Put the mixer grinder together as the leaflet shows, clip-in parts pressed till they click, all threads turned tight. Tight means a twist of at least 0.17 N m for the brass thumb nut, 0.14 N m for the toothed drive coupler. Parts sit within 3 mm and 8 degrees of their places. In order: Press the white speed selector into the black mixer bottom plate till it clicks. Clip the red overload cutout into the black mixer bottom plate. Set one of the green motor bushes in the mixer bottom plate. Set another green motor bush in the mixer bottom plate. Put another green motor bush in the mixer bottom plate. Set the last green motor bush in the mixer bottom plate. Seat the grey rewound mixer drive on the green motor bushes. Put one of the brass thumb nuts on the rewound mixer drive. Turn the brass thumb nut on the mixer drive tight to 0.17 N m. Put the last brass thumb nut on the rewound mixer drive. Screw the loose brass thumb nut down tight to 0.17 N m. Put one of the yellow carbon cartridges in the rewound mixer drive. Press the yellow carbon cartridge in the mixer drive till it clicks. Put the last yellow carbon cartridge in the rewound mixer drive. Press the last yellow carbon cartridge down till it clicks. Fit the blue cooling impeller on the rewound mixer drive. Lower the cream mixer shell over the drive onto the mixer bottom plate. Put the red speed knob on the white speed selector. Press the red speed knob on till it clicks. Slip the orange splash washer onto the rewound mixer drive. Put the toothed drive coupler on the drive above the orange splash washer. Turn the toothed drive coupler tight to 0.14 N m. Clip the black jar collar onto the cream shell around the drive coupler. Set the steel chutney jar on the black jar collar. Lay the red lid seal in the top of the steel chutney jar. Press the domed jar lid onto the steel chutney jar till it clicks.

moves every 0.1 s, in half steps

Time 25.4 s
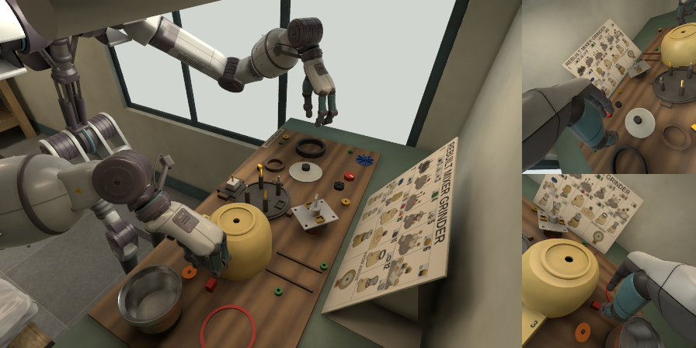C538 R469630340500600500592500460016t521533653i523584655m509555593e332582325 L540606461500600500449500586041t521473653i534412654m510411654e466607558

L500502500
hold
hold
R501532503499500502500
R499562502
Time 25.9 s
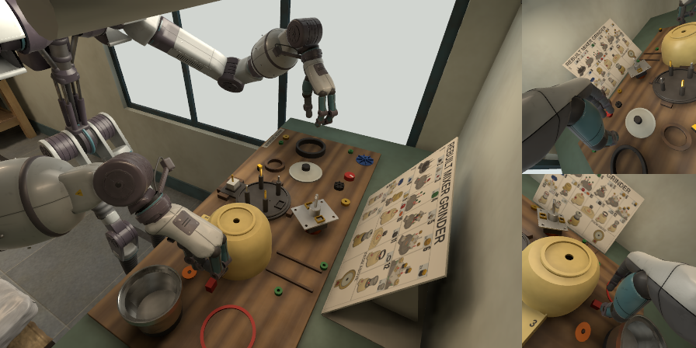C538 R469632340500600500592500460016t521533653i523584655m509555593e332583325 L540606461500600500449500586041t521473653i534412654m510411654e466607559

R498574503501500503500
R499558497 L500500500
R500542500
R500530500
R500514500
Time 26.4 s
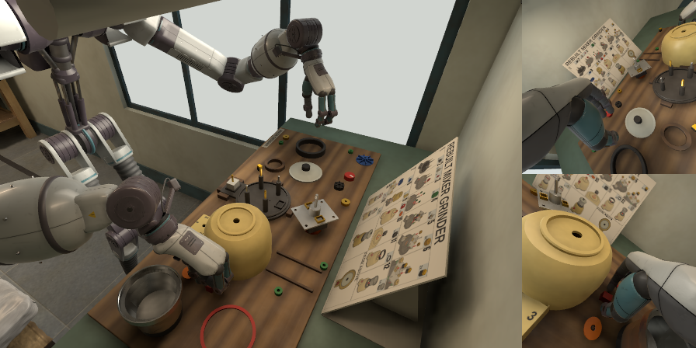C538 R469646340499600500592501460016t521533653i523584655m509555593e331588328 L540606461500600500449500586041t521473653i534412654m510411654e466608559

R500506500
hold
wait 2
Rt500503500i500498500
Rt500504500i500496500
hold
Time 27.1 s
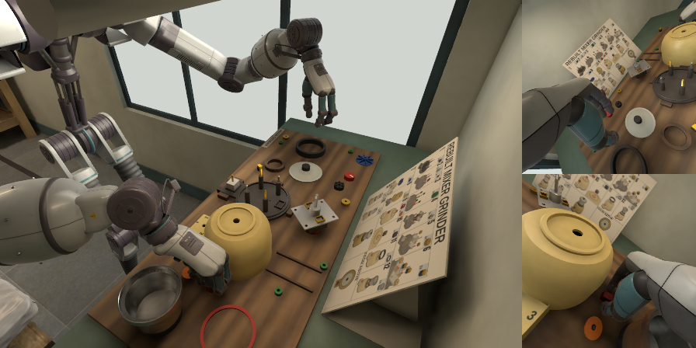C538 R468646340499600500592501460012t521536653i523581655m509555593e331589328 L540606461500600500449500586041t521473653i534412654m510411654e466608559

Rt500503500i500496500
Rt500503500i500496500
Rt500503500i500496500
Rt500503500i501496500
Rt500503500i501496500
